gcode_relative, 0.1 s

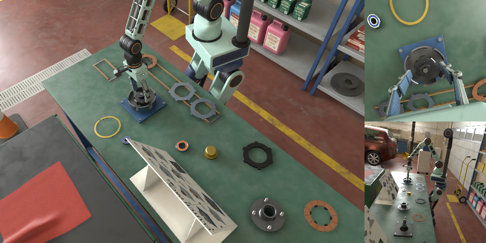R 442 122 84, 0 0 -100, 27 -96 0, 86. Base. Camera 632 1031 1077, -24 -54 -80, -90 43 -3

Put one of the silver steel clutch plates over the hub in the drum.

G91 G1 X-0.1 Y0.1 Z5.0
